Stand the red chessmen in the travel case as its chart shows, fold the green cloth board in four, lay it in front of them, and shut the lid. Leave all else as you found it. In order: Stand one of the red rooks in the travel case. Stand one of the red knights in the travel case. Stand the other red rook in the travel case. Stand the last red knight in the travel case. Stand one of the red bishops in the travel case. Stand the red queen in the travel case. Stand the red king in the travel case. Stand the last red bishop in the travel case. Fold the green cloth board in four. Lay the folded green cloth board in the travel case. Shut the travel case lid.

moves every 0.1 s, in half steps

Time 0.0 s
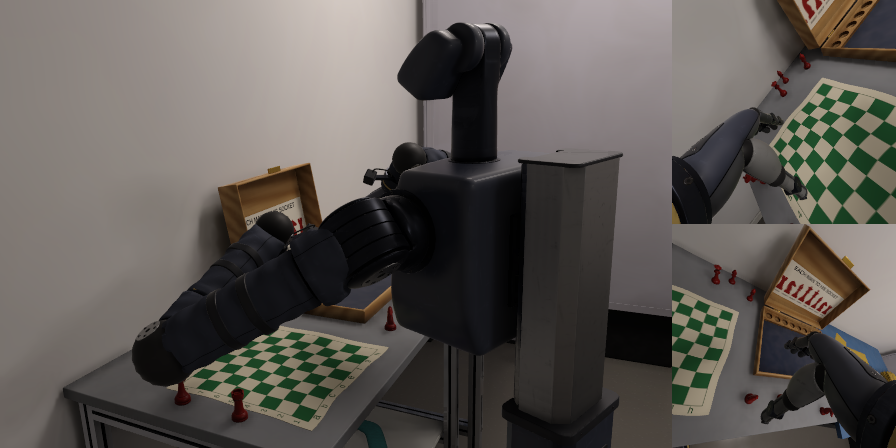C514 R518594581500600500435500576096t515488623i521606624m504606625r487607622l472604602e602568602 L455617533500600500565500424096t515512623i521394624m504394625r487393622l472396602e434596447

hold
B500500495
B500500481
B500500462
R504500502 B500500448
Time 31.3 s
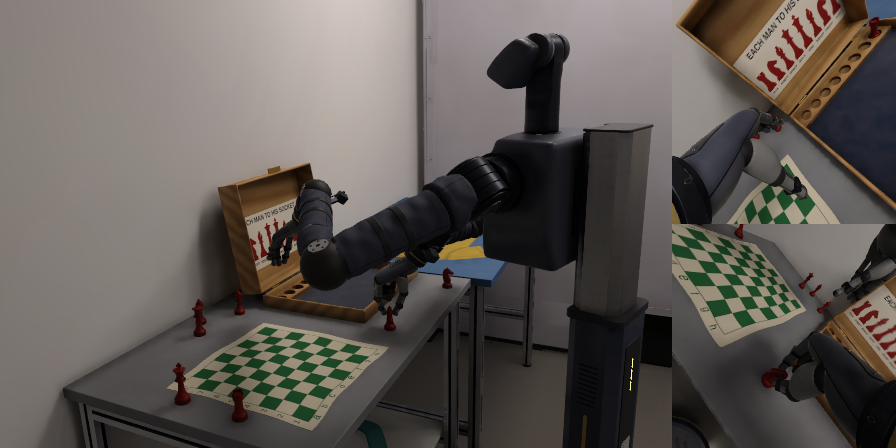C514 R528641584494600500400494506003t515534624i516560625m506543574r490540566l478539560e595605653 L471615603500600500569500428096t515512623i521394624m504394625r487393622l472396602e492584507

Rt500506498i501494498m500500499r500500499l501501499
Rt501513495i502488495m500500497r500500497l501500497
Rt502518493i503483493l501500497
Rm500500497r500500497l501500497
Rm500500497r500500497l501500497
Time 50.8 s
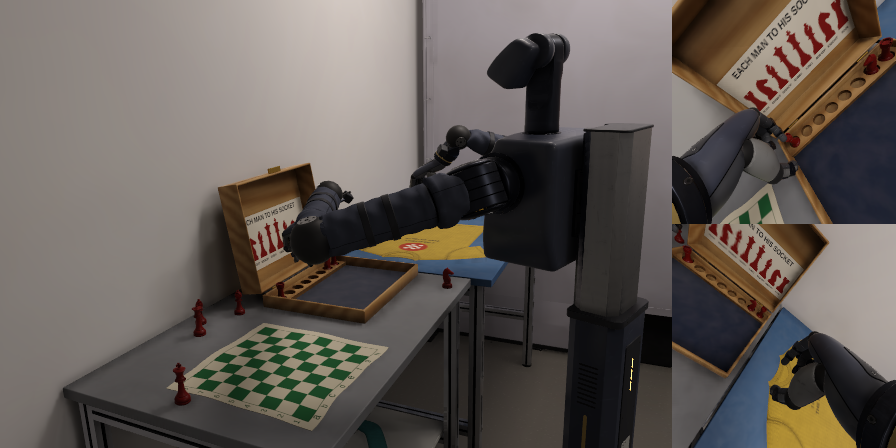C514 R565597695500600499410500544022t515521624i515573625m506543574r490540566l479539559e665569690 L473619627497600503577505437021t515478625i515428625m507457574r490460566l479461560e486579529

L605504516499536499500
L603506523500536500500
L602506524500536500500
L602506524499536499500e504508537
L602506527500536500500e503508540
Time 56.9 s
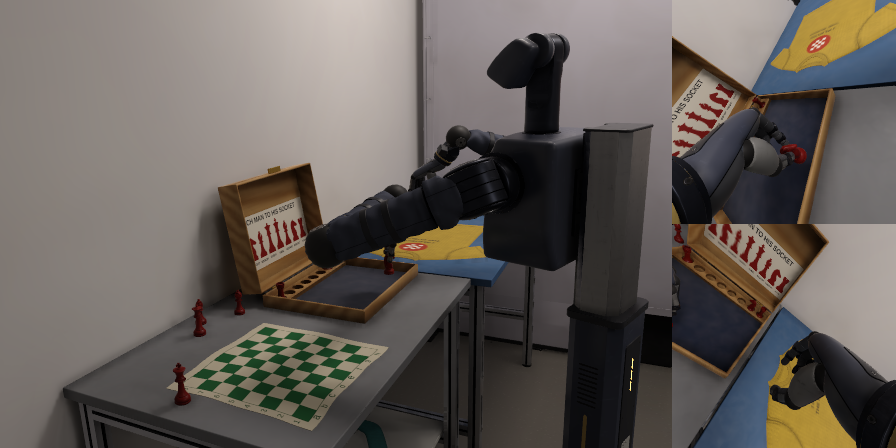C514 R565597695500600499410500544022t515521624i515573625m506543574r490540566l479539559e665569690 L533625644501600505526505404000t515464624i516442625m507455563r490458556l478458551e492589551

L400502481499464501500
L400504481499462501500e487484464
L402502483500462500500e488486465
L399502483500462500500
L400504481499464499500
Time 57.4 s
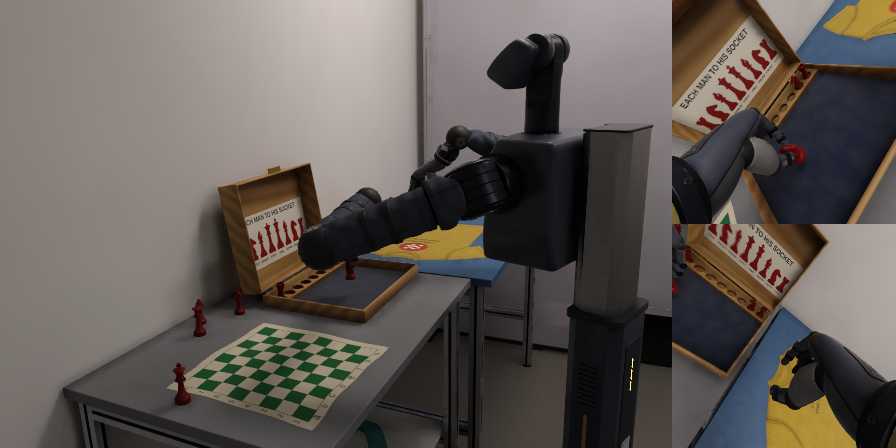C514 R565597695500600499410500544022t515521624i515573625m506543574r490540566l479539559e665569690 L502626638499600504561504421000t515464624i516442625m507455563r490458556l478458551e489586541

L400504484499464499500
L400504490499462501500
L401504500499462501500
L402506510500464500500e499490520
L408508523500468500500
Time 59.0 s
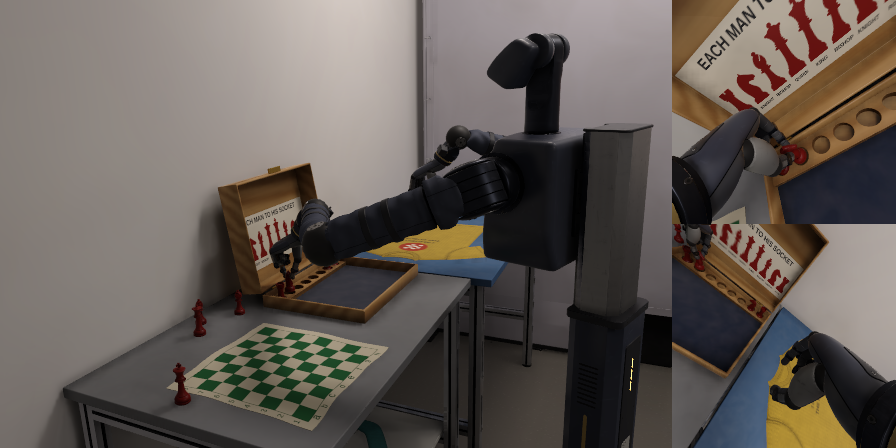C514 R565597695500600499410500544022t515521624i515573625m506543574r490540566l479539559e665569690 L461635643498600503589503454000t515464624i516442625m507455563r490458556l478458551e491587549

L500512500
L500512500
L500508500
hold
hold
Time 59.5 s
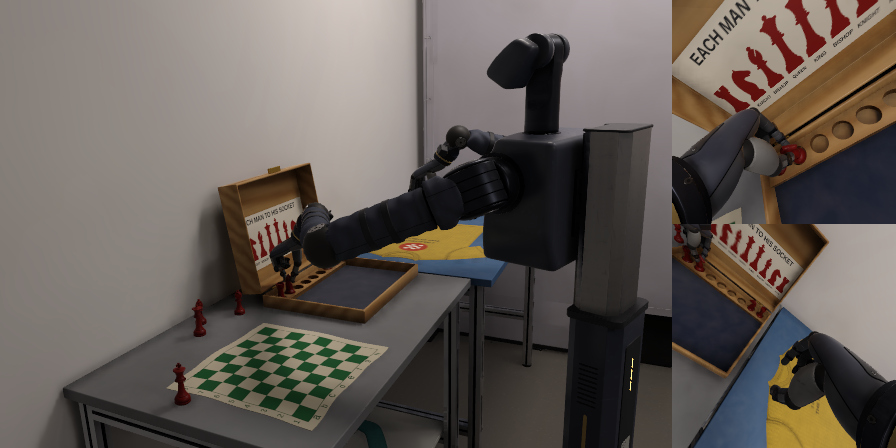C514 R565597695500600499410500544022t515521624i515573625m506543574r490540566l479539559e665569690 L461637644498600503589503454000t515464624i516442625m507455563r490458556l478458551e491588549

L501506499
L501512499t501486495i502514495
L500510500t500495499i501505499
Lt500501500i500499500
Lt500502500i500498500
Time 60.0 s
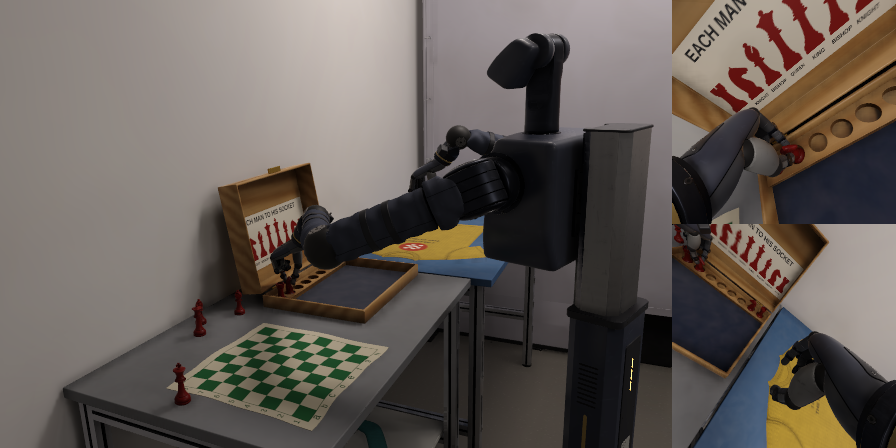C514 R565597695500600499410500544022t515521624i515573625m506543574r490540566l479539559e665569690 L461639644498600503589503454003t515466625i516441626m507455563r490458556l478458551e491589549

Lt500503500i499497500
Lt500504500i499496500
Lt500512500i499489500m500499503r500500503l500502504
Li500489500m500501504r500501504l500501503
Lm499501508r500502507l501502506
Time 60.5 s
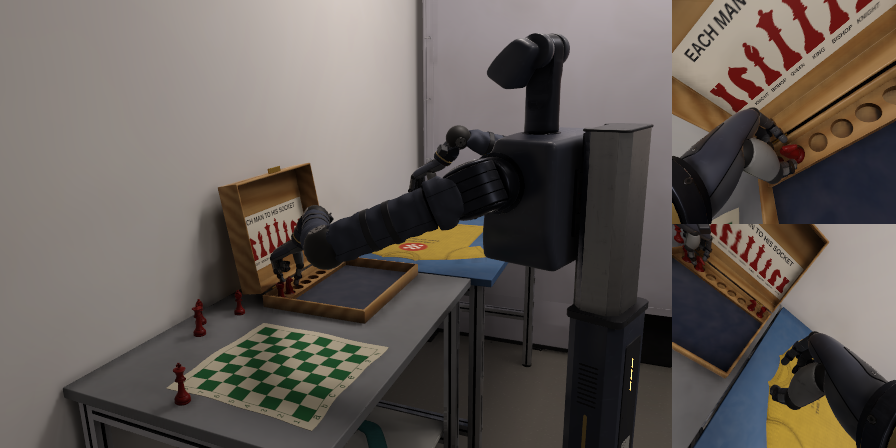C514 R565597695500600499410500544022t515521624i515573625m506543574r490540566l479539559e665569690 L461639644498600503589503454018t515476625i515430626m507455565r490458558l478460554e491589549

Lm499500506r500500504l501500503
Lm500500506r500500504l500500503
Lm500500502l500500502
L500496500t500499500i499502500m500500502r500500502
L500478500t500499500m500500502r500500502
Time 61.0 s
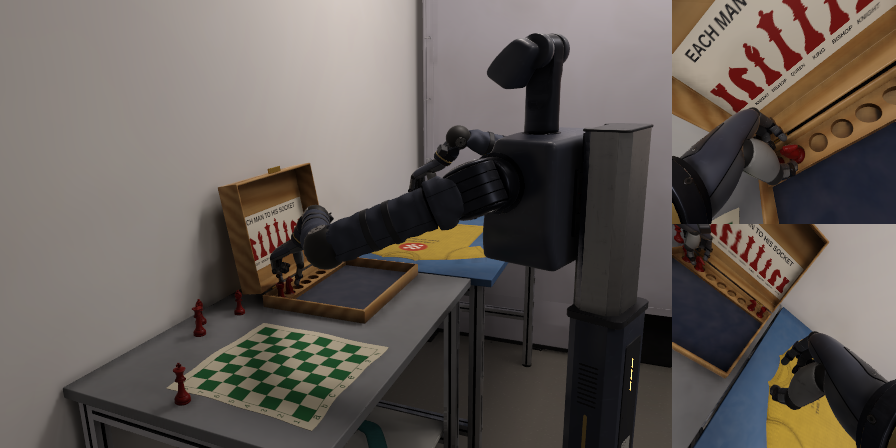C514 R565597695500600499410500544022t515521624i515573625m506543574r490540566l479539559e665569690 L461639644498600503589503454022t515478624i515427626m506456573r490459564l478460558e491589549

L501456499i500501500l501500501
L507430496r500501501e488468495
L516416491e485462492
L545432473e486472478
R500500500 L569460452e490492458
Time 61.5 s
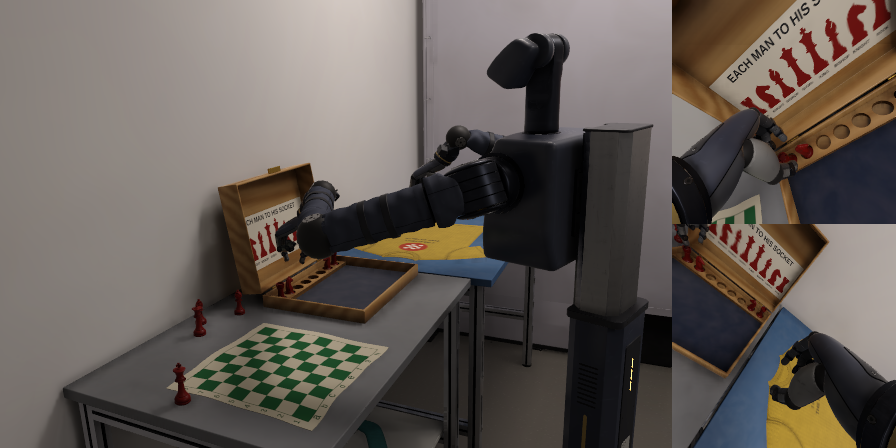C514 R565598695500600499410500544022t515521624i515573625m506543574r490540566l479539559e665569690 L468621639498600503589503454020t515478624i515428626m506456574r490460566l479460559e488582546

L557482425e491500433
L528496405e491496412
L498508395497500500500
L472512396
L446512412
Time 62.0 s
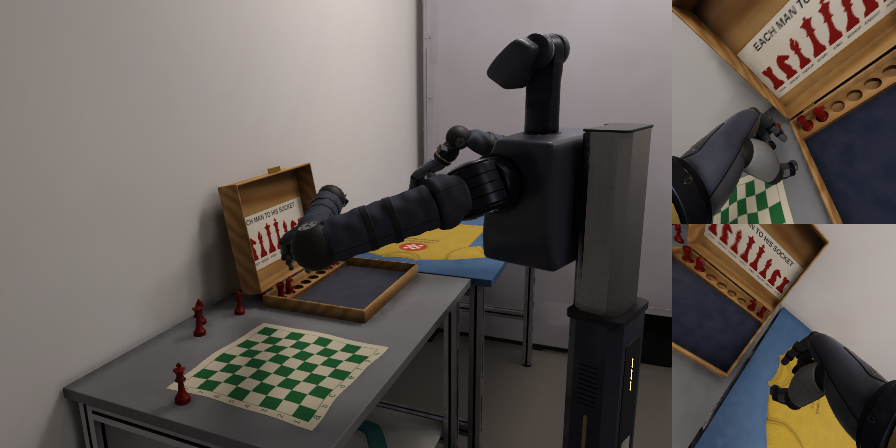C514 R565597695500600499410500544022t515521624i515573625m506543574r490540566l479539559e665569690 L471621617497600503589504454020t515478624i515428626m506456574r490460566l479460559e487580523

L426510429500500500500
L409508449
L398504467
L393502482e497486497
L391502492500500503500
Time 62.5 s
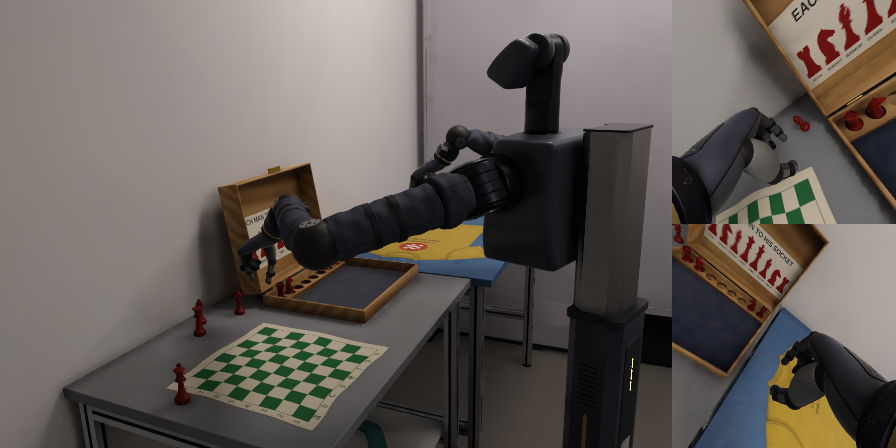C514 R565597695500600499410500544022t515521624i515573625m506543574r490540566l479539559e665569690 L447623604497600503589503454020t515478624i515428626m506456574r490460566l479460559e488576512

L392500499
L392500505
L392500508
L395502508
L409506506500500503500
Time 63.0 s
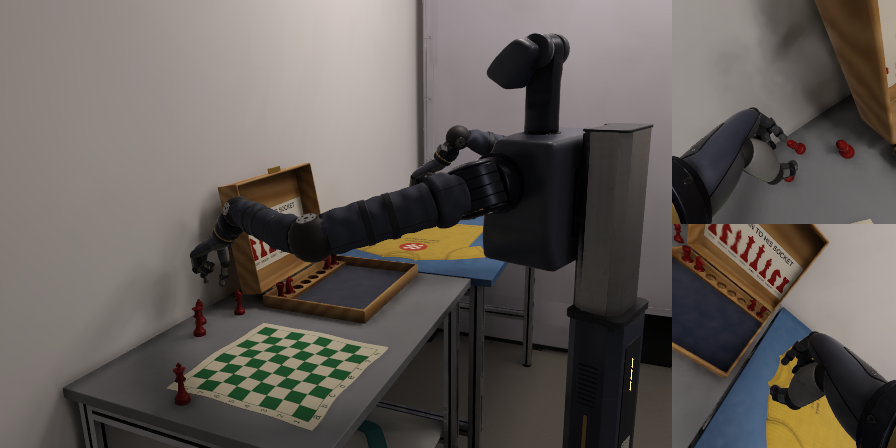C514 R565597695500600499410500544022t515521624i515573625m506543574r490540566l479539559e665569690 L415623604497600502589504454020t515478624i515428626m506456574r490460566l479460559e486576525

L425512506
L453520504
L479526503
L493518501
hold
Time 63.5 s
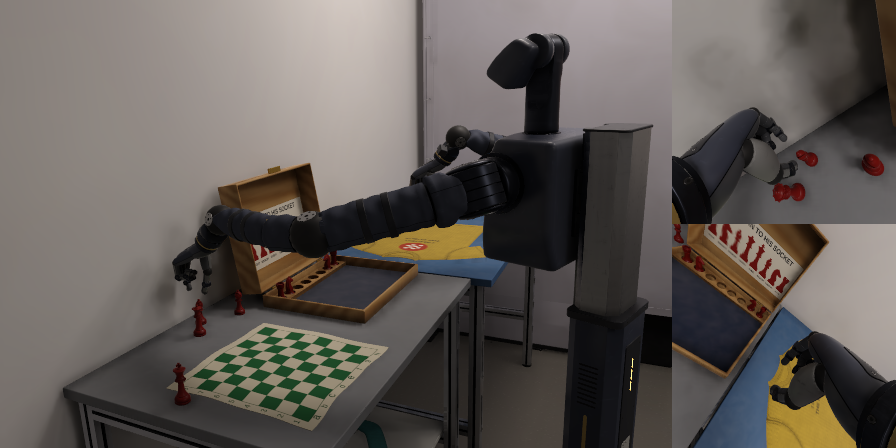C514 R565597695500600499410500544022t515521624i515573625m506543574r490540566l479539559e665569690 L405628605496600502588505454020t515478624i515428626m506456574r490460566l479460559e486578535

hold
hold
L503514503
L502528506
L501540504
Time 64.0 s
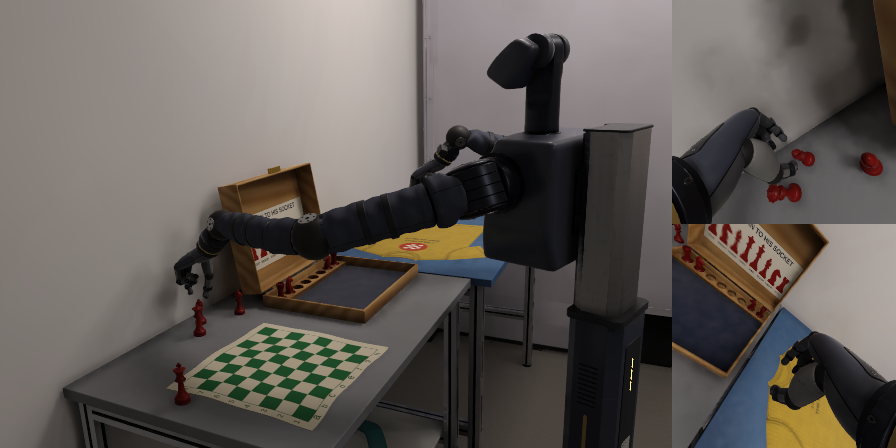C514 R565597695500600499410500544022t515521624i515573625m506543574r490540566l479539559e665569690 L406631605496600502588505454020t515478624i515428626m506456574r490460566l479460559e486579536

L500544503t500497500i500504500
L500538500t500495499i500506499m500500499
L500526500t500497500i500503500m499500500
L501512499t500495499i500506499m500500499
Lt500500501i499500500m500500501
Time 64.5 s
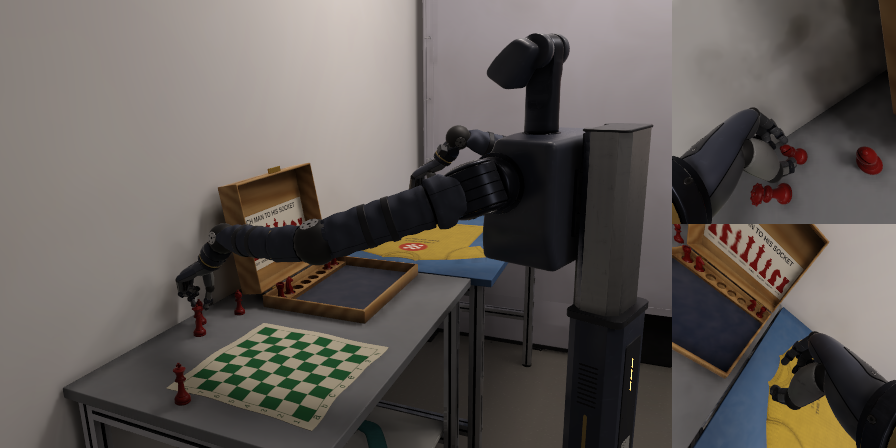C514 R565597695500600499410500544022t515521624i515573625m506543574r490540566l479539559e665569690 L406639606496600502588505454014t515473624i515433625m506456574r490460566l479460559e487582538

Lt500501500i500499500
L500500500t500498500i500503500
Lt500495500
Lt500496500i500505500
Lt500496500i500504500
Lt500496500i500505500
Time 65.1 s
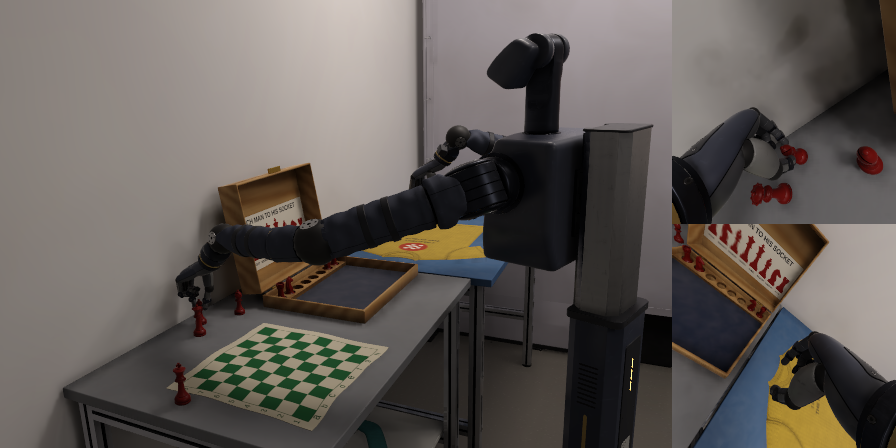C514 R565597695500600499410500544022t515521624i515573625m506543574r490540566l479539559e665569690 L406639605496600502588505454008t515470624i515437625m506456575r490460566l479460559e487582538

Lt500499500i500502500
Lt500493498i501508498m500500498r500500499l500500499
Lt501486495i502514494m500500497r500500497l500500497
Lt502482494i503518493m500500497
Li503516494m500500497r500500497
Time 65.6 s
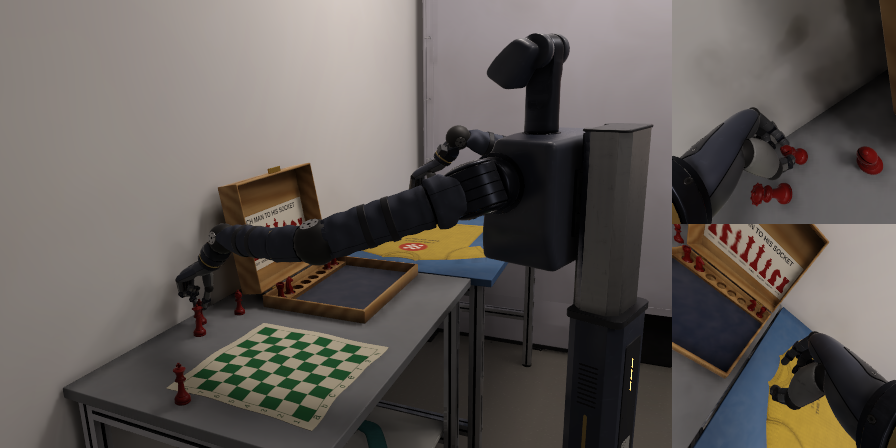C514 R565597695500600499410500544022t515521624i515573625m506543574r490540566l479539559e665569690 L406639605496600502588505454005t515468624i516440625m506456572r490460563l478460557e487582538

Lt503481494i503517494m500500497r500500497l501499498
Lm500500497l501499498
Lm500500497r500500497l501499498
L500496500m500500497r500499497l500500498
L500482500
